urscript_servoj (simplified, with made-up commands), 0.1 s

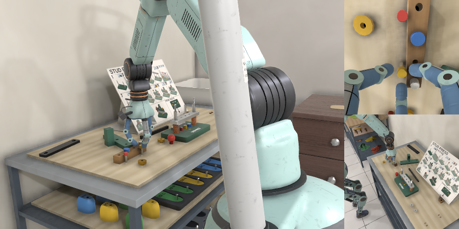R joints 26 33 100 6 39 0, 442 -224 57, 0 0 -100, 86 -50 1, 27, tips 0 -22 147, 18 10 146, -19 11 146. Torso joints 249. Base. Camera -269 651 441, 54 -81 -25, -84 -55 -3
servoj([0.4477, 0.5693, 1.7409, 0.1046, 0.6857, 0.0045])
rq_move(207)
set_thumb([0.000, -0.022, 0.147])
set_index([0.018, 0.010, 0.146])
set_middle([-0.019, 0.011, 0.146])
set_torso([0.249])
set_base([0.000, 0.000, 0.0000])

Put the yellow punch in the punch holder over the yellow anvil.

servoj([0.4469, 0.5797, 1.7426, 0.1062, 0.6721, 0.0025])
rq_move(206)
set_index([0.019, 0.011, 0.147])
set_middle([-0.019, 0.011, 0.147])
